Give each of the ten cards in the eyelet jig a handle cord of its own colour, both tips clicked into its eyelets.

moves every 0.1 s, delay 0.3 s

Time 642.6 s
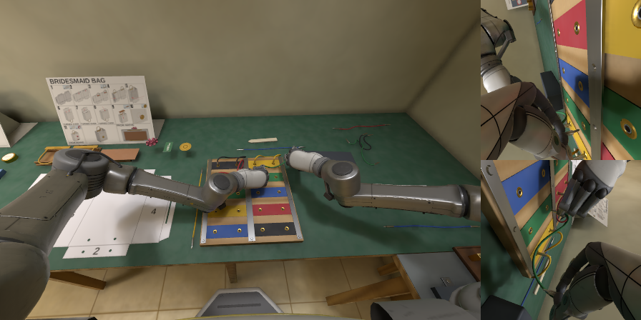C548 R552630372521549585403500524000t518544623i520559624m507549567r489547560e637575284 L514641361513548587401500514000t518457622i520441624m507452570r489455562e401587316 E498549

L499502497
L499503499
L499504499
L499504498
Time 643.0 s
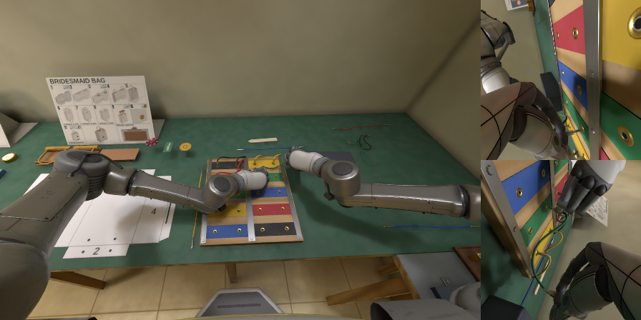C548 R552630372521549585403500524000t518544623i520559624m507549567r489547560e637575284 L514642359513548587401500514000t518457622i520441624m507452570r489455563e401588316 E498549

L498502498
L498501498t501495498
L498501498t501494497i500505498m500500499r500499499
Lt501493497i500506497r500499498
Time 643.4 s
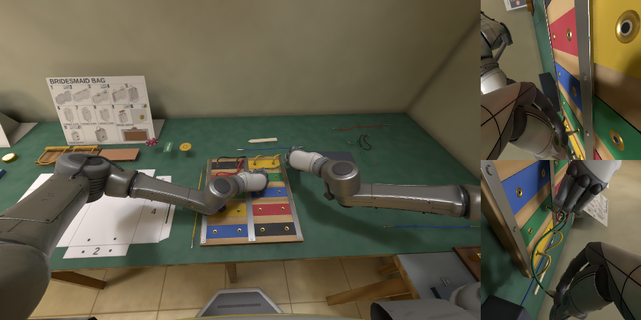C548 R552630372521549585403500524000t518544623i520559624m507549567r489547560e637575284 L514644359513548587401500514000t518457622i520441624m507452570r489455563e401589315 E498549

L499500498t501492497i501507497m500500498
Lt501491496i501508496
Lt502490496i502509496
Lt502487494i503512494
